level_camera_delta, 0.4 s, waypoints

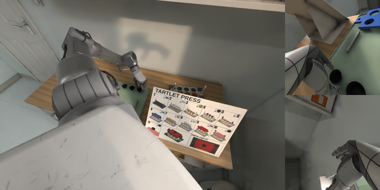R 622 105 -17, 0 100 0, 84 0 54, 104, tips 9 -10 133, 25 112 135, 7 113 135, -11 113 131. L -23 677 572, 0 100 0, -68 0 74, 30, tips 13 -18 134, 17 -82 136, 6 -47 81, -11 -43 71. Base. Head 58 53. Camera 709, 0 80 60, 100 0 0

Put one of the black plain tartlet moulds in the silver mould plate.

R500500500500500500500 L500504500500500500477t501494500i500510499m500500499r500500500 B500500500
